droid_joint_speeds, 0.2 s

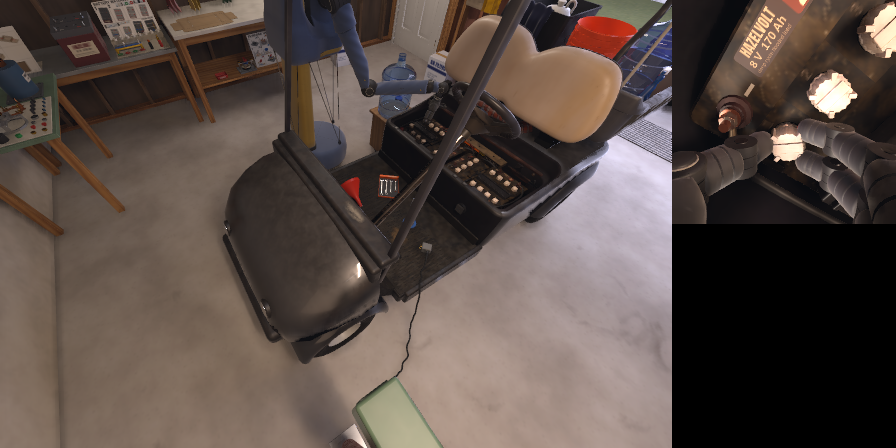R joints 16 14 28 76 29 -107 86, 644 -656 532, -9 13 -99, -83 -56 0, 20, tips 0 -21 176, 15 21 177, -15 22 177. Torso joints 671. Base. Camera -934 -1978 1822, 29 51 -81, 87 -50 0

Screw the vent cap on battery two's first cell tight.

[0.02, -0.02, 0.04, -0.01, 0.51, 0.02, 0.63, 0.97, 0.000, 0.000, 0.000, 0.000, 0.000, 0.000, 0.000, 0.000, 0.000, -0.001, 0.000, 0.000, 0.00]
